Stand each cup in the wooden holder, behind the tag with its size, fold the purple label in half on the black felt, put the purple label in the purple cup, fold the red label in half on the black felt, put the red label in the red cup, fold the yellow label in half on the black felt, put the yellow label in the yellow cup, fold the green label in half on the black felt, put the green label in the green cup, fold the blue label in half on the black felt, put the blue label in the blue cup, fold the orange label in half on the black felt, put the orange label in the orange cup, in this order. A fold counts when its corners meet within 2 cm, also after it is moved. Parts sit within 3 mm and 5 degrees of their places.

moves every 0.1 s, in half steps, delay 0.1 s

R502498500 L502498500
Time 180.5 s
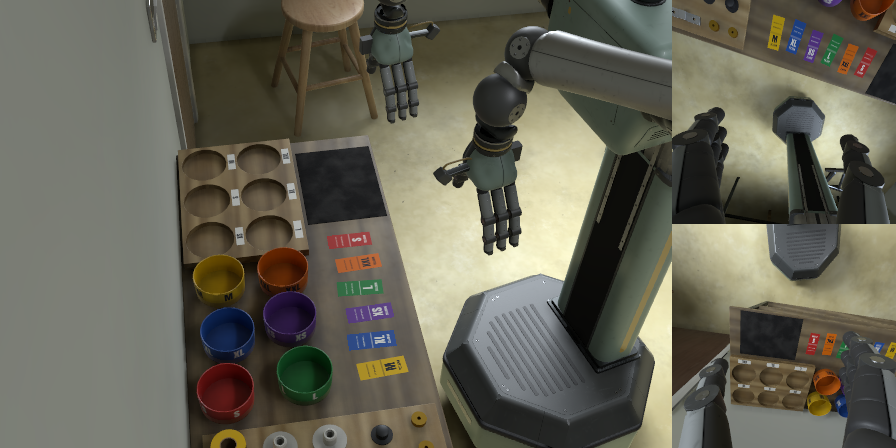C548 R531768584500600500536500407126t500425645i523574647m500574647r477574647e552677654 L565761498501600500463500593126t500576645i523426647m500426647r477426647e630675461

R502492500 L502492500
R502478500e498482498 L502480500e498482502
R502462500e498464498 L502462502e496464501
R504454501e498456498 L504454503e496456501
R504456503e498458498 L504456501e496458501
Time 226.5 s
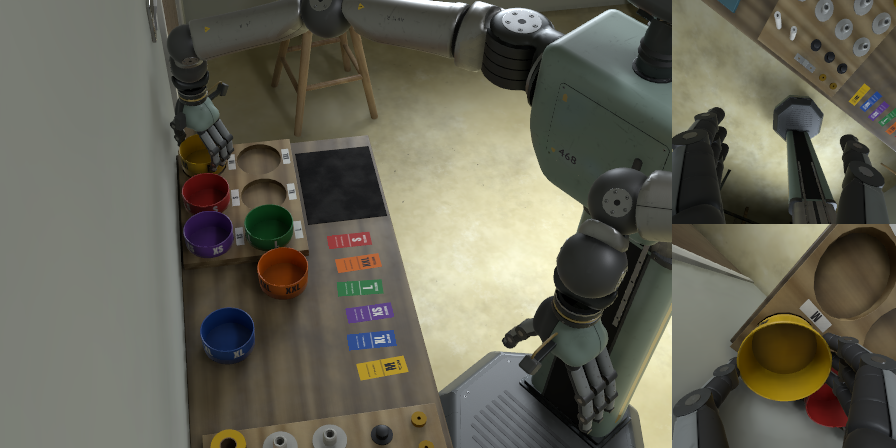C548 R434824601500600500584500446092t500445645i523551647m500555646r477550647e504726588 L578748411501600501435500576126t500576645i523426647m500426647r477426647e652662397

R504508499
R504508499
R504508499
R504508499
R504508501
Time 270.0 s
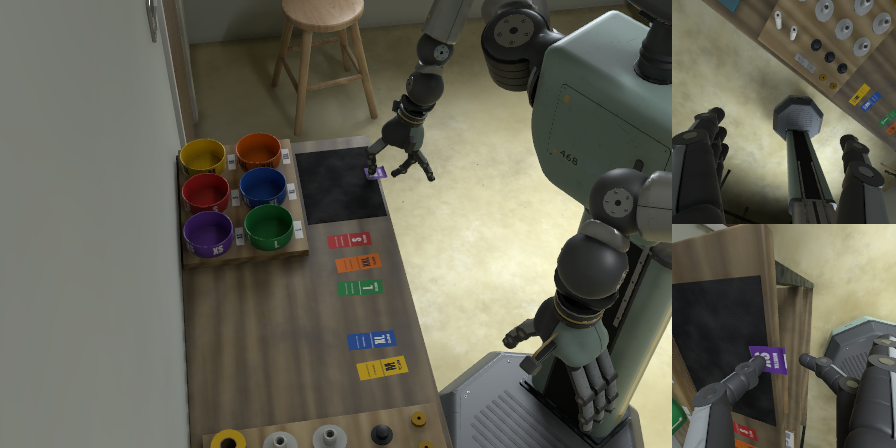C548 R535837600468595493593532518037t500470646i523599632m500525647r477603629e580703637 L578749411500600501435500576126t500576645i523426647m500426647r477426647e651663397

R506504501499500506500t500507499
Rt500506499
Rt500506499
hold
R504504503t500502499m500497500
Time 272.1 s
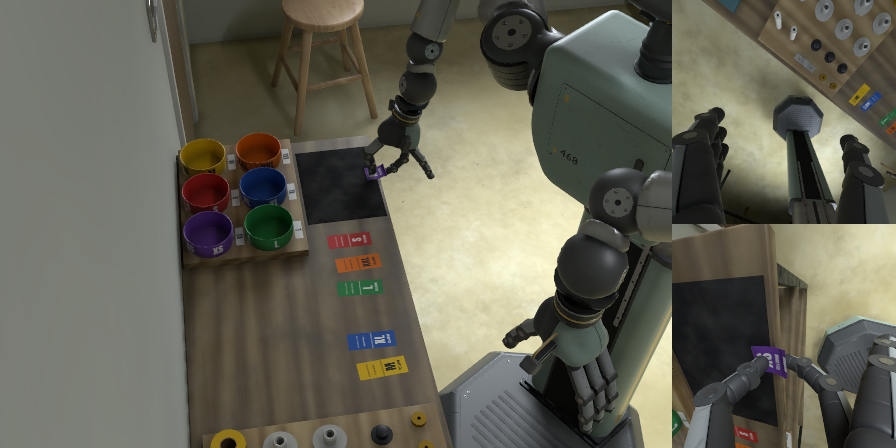C548 R534837600476597495595525518013t500474644i523599632m500504647r477603629e572700636 L578748411500600501435500576126t500576645i523426647m500426647r477426647e651663397

R502494500t500507499i500500499m500491495r500496504
R502492500501500496500t500510498i500497503m500489493r500494505
R502488500i500494504m500491495r500494505
R502488498500500498500i500495504r500494505
R504492501t500506498i500494504r500494505
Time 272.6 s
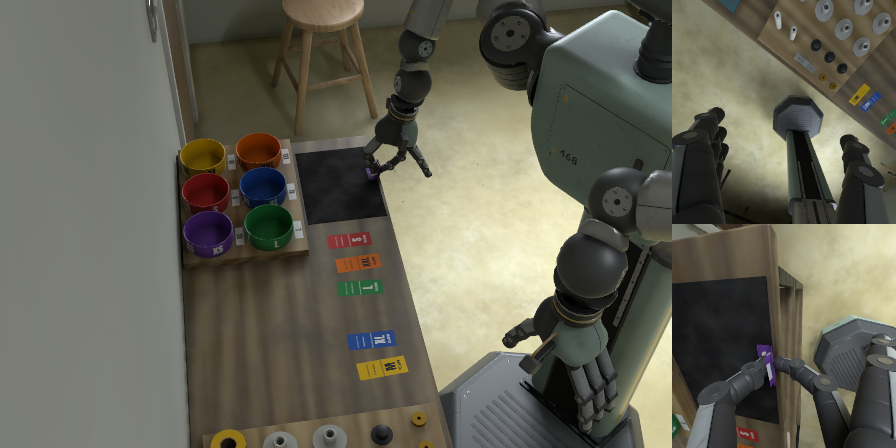C548 R534835600479598496596521519000t500479644i523595636m500495643r477597634e570698635 L578748411501600501435500576126t500576645i523426647m500426647r477426647e651663397

R502496500i500493504r500493505
Ri500496503
Ri500495503
R500488498500502500500r500496502
R497466495498506500500i500499501r500495503
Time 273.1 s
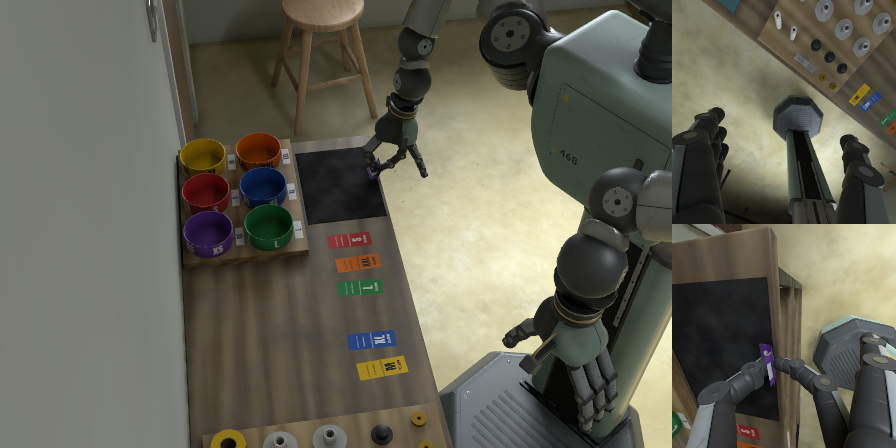C548 R534834600480598496596520518000t500479644i523588641m500495643r477589640e571698635 L578748411500600501435500576126t500576645i523426647m500426647r477426647e651663397

R482452485494514497500i500499501r500495503
R455450472491524495500i500499500r500495502e493484493
R435454459489528492500i500502498r500497501e474500496
R425456455487530492500r500497501
R421460455487532494500r500496502
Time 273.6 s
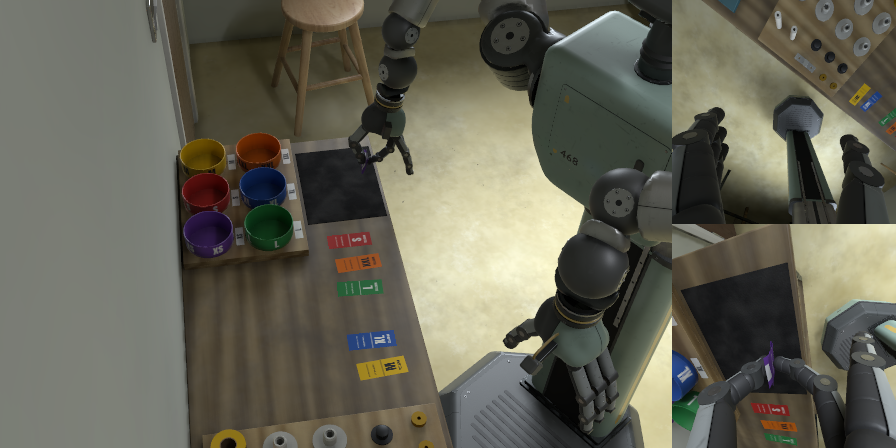C548 R525823594482598493598518502000t500479644i523583644m500495643r477582643e570693633 L579749411500600501435500576126t500576645i523426647m500426647r477426647e651663397

R422466453487534494500
R420470451487534494500
R420478449487532492500e440540494
R418486448487532492500e437546491
R418492448489532494500e433544485
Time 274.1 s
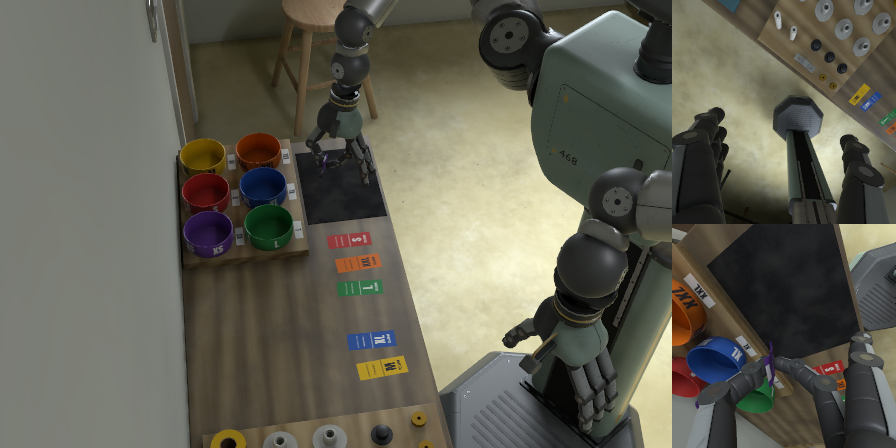C548 R500815579486598485594508467000t500479644i523583644m500495643r477578645e553702631 L578748411500600501435500576126t500576645i523426647m500426647r477426647e652663397

R418496448489532494500e436544483
R416498448487532494500
R416498450487532494500
R418498448487532494500
R418496448487532494500
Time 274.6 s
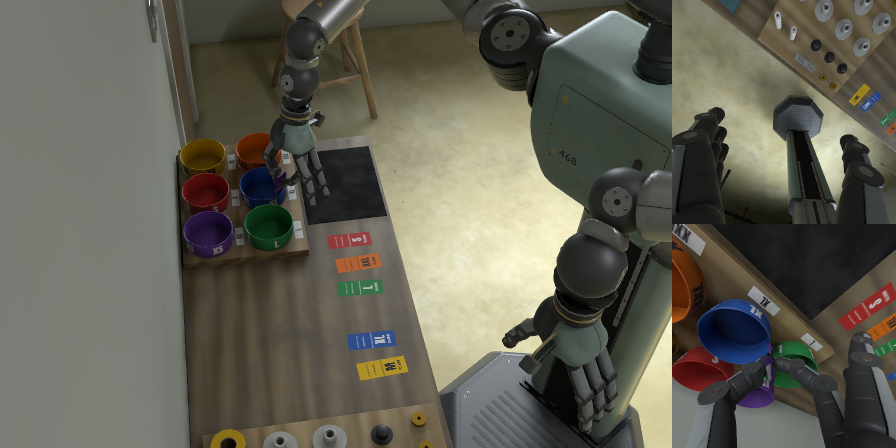C548 R479815566487597478582498442000t500479644i523583644m500495643r477578645e539711626 L578748411500600501435500576126t500576645i523426647m500426647r477426647e652663397

R418496448489532494500
R418498448489532494500
R418498450487532494500
R422502451488528496500
R429514456494518497500t500506499
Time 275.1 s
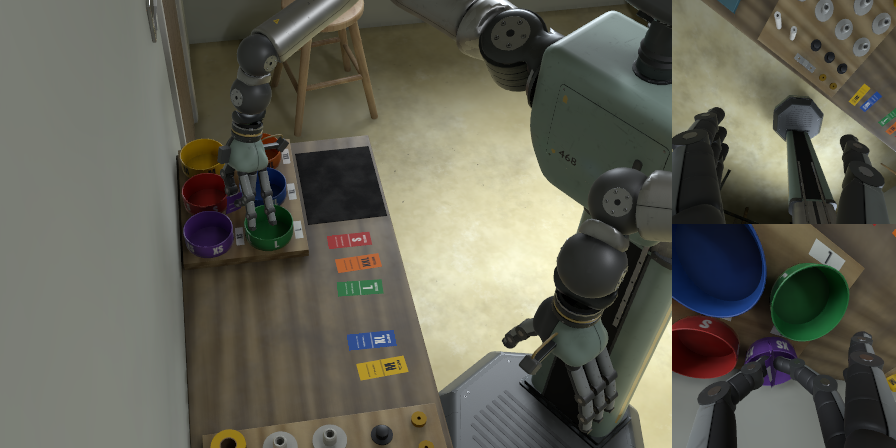C548 R454815551485594470558484420000t500479644i523583644m500495643r477578645e521724613 L578748411500600501435500576126t500576645i523426647m500426647r477426647e652663397

R448528467498508500500
R474542482
R493548495500502502500m500493497
R500544500t500506498
R504530501
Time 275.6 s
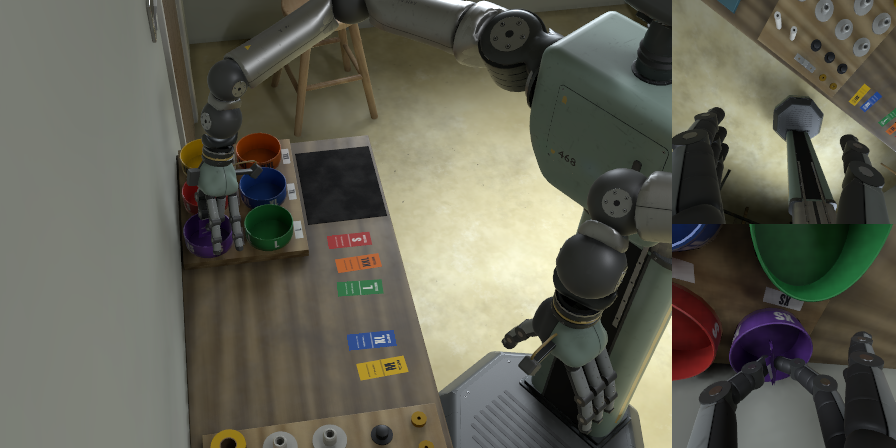C548 R444824545484594470553482417000t500479644i523583644m500496643r477578645e514730605 L578749411501600501435500576126t500576645i523426647m500426647r477426647e652663397

Rt500507498m500492496
R502500498
hold
hold
hold
